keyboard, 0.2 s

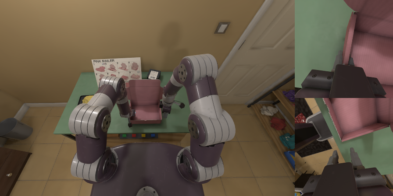R 123 695 346, 0 99 -11, 16 11 98, 40. L -137 827 413, -1 91 41, 100 0 2, 13. Base. Head 0 54. Camera 1606, 0 82 57, 100 0 0

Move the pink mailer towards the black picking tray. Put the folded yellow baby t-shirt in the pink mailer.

R> a2 r1 s4 L> a1 r1 s4 x13 B 21 39 0.0
